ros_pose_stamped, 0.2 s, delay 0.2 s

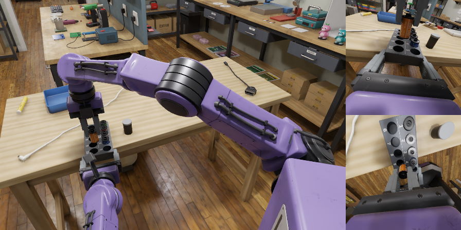R 630 -343 94, -1 0 -100, -85 -53 0, 24. L 603 -314 11, 52 -83 -21, -85 -53 0, 88. Camera 247 161 575, 19 -79 -58, -97 -24 0
right_pose: {position: {x: 0.6303, y: -0.3435, z: 0.0942}, orientation: {x: 0.875, y: -0.484, z: -0.003, w: 0.001}}
right_gripper: {position: 0.0237}
left_pose: {position: {x: 0.6034, y: -0.3138, z: 0.0108}, orientation: {x: 0.680, y: -0.377, z: 0.550, w: 0.307}}
left_gripper: {position: 0.0876}

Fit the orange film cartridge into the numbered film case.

right_pose: {position: {x: 0.6422, y: -0.3446, z: 0.0792}, orientation: {x: 0.875, y: -0.484, z: 0.001, w: -0.002}}
right_gripper: {position: 0.0177}
left_pose: {position: {x: 0.6035, y: -0.3139, z: 0.0106}, orientation: {x: 0.680, y: -0.377, z: 0.549, w: 0.307}}
left_gripper: {position: 0.0776}
